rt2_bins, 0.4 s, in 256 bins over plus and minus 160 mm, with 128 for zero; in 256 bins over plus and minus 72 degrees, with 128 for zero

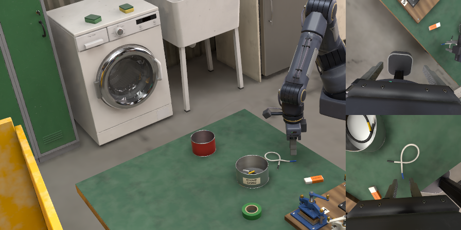R 501 -281 57, 0 0 -100, -98 -21 0, 32. L 445 -28 252, 0 0 -100, 0 -100 0, 110. Camera 2040 -40 1177, -78 -35 -52, -33 94 -12

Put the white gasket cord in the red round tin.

0 129 128 97 128 128 134 182 128 128 128 128 128 128 0
